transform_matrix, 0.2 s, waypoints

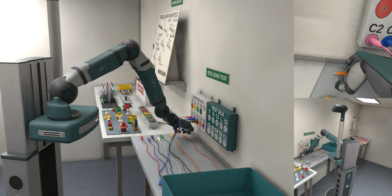R 503 489 23, -7 57 -82, 99 13 0, 11, tips 17 28 107, 18 66 108, 6 44 74. Base. Camera 652 -1091 575, -21 95 -22, 98 22 0
matrix: -0.110 0.991 -0.072 0.503 0.812 0.131 0.569 0.489 0.574 0.004 -0.819 0.023; gripper: 0.011; thumb: 0.017 0.028 0.107; index: 0.018 0.066 0.108; middle: 0.006 0.044 0.074
base: 0.000 0.000 0.000

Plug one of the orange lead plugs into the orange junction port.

matrix: -0.109 0.991 -0.071 0.507 0.812 0.130 0.569 0.493 0.573 0.005 -0.819 0.011; gripper: 0.012; thumb: 0.017 0.029 0.107; index: 0.017 0.067 0.108
